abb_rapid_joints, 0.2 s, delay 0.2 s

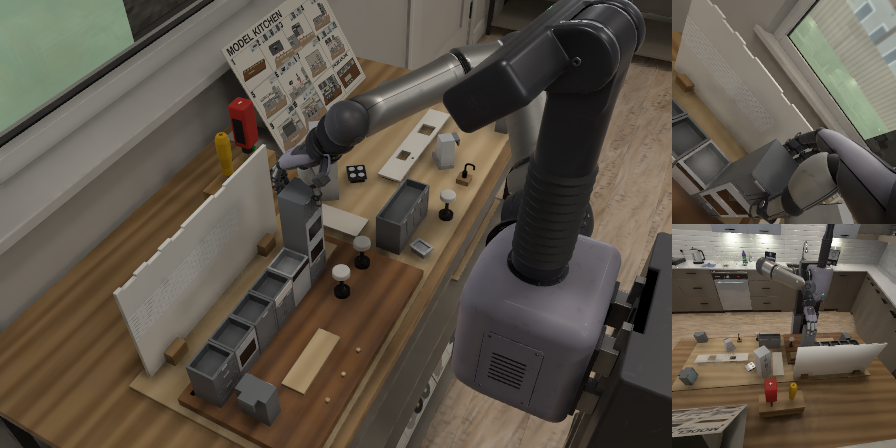R joints 134 60 50 122 -107 -59 65, 494 -170 234, 1 0 -100, 100 0 1, 65, tips 12 -1 105, 17 77 106, 4 76 105, -10 77 102. Torso joints 827. Base. Camera -6 547 993, 37 -62 -69, -88 -48 -4
MoveAbsJ [133.9,60.4,49.6,121.5,-107.3,-59.1,64.9], vmax, fine, tool0;
g_MoveTo 65.4;
Set_thumb [12.1,-1.4,104.6];
Set_index [17.3,76.8,105.5];
Set_middle [4.3,76.4,105.2];
Set_ring [-10.5,76.9,102.4];
Set_torso [827.3];
Set_base [0.0,0.0,0.0];

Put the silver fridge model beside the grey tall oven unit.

MoveAbsJ [134.7,60.2,50.1,121.1,-105.8,-59.7,64.0], vmax, fine, tool0;
g_MoveTo 64.4;
Set_thumb [12.2,0.8,104.6];
Set_index [17.3,77.7,105.4];
Set_middle [3.3,78.0,105.2];
Set_ring [-10.4,77.8,102.3];
Set_base [0.0,0.1,0.0];
